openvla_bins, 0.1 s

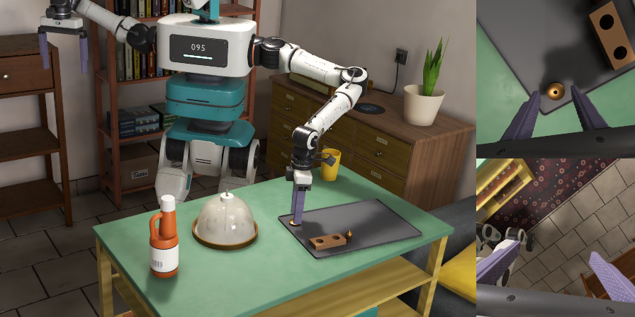R -581 -307 1890, -5 91 42, -97 -14 19, 128. L 180 174 1747, -6 91 42, 3 42 -91, 56. Base. Camera 914, 5 -91 -42

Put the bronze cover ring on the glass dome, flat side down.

128 128 128 128 128 128 255 128 129 128 128 128 128 111 128 128 128
